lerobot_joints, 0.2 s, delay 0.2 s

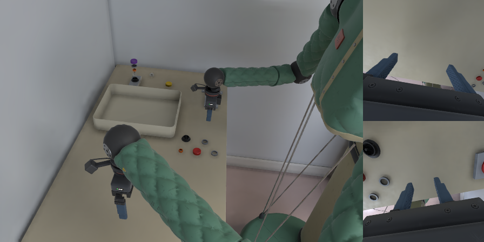R joints -4 33 -20 121 29 -102 32, 504 -275 869, 0 0 -100, 0 -100 0, 46. L joints 47 57 -54 108 68 -94 43, 716 369 1075, 0 0 -100, 0 -100 0, 110. Torso joints 916. Base. Camera 543 867 1803, 6 -75 -65, -99 -12 4
{"right_j1.pos": -4.4, "right_j2.pos": 32.8, "right_j3.pos": -19.7, "right_j4.pos": 121.2, "right_j5.pos": 29.5, "right_j6.pos": -102.2, "right_j7.pos": 32.4, "right_grip.pos": 42, "left_j1.pos": 46.8, "left_j2.pos": 57.1, "left_j3.pos": -54.1, "left_j4.pos": 107.7, "left_j5.pos": 68.3, "left_j6.pos": -94.2, "left_j7.pos": 42.5, "left_grip.pos": 100, "t1.pos": 916.2, "forward.pos": 0.0, "left.pos": 0.0, "turn_left.pos": 0.0}

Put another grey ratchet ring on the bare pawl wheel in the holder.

{"right_j1.pos": -0.4, "right_j2.pos": 26.1, "right_j3.pos": -27.0, "right_j4.pos": 120.0, "right_j5.pos": 23.7, "right_j6.pos": -105.3, "right_j7.pos": 36.5, "right_grip.pos": 42, "left_j1.pos": 46.8, "left_j2.pos": 57.1, "left_j3.pos": -54.1, "left_j4.pos": 107.7, "left_j5.pos": 68.3, "left_j6.pos": -94.3, "left_j7.pos": 42.6, "left_grip.pos": 100, "t1.pos": 916.2, "forward.pos": 0.0, "left.pos": 0.0, "turn_left.pos": 0.0}
